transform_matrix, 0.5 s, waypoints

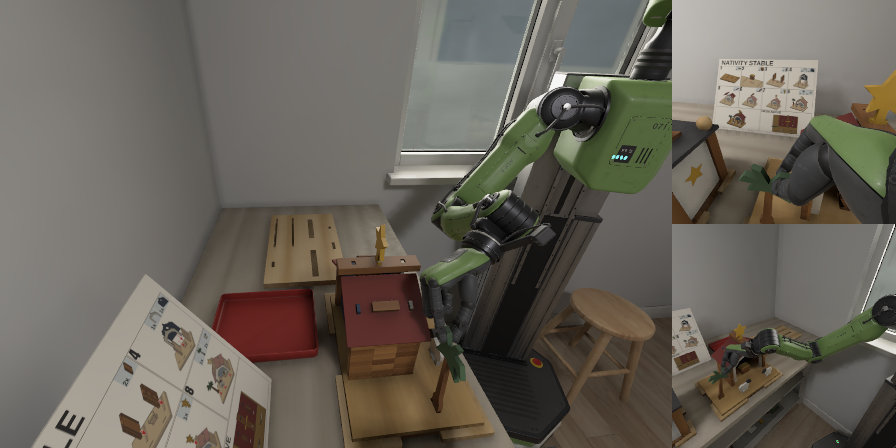R 585 -402 162, 56 9 -83, 26 -96 7, 0, tips 15 35 124, 16 54 126, 7 44 65, -10 42 58. Base. Camera 940 -508 536, -85 -19 -50, -23 97 4
matrix: 0.788 0.264 0.556 0.585 0.259 -0.962 0.089 -0.402 0.558 0.074 -0.826 0.162; gripper: 0.000; thumb: 0.015 0.035 0.124; index: 0.016 0.054 0.126; middle: 0.007 0.044 0.065; ring: -0.010 0.042 0.058
base: 0.000 0.000 0.000

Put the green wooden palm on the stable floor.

matrix: 0.783 0.289 0.551 0.584 0.290 -0.953 0.088 -0.400 0.550 0.091 -0.830 0.159; thumb: 0.017 0.043 0.122; index: 0.017 0.046 0.123
